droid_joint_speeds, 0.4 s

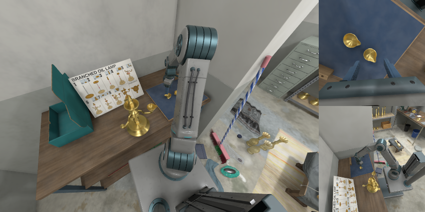R joints 34 28 12 105 -7 48 -60, 513 -201 108, 1 1 -100, -66 75 1, 64. Torso joints 493. Base. Head -25 52. Camera -7 118 678, 56 -26 -79, -42 -91 0

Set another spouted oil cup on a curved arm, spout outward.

[0.01, 0.04, 0.01, -0.04, -0.03, 0.01, -0.06, 0.42, 0.000, 0.000, 0.000, 0.000, 0.00, 0.00]
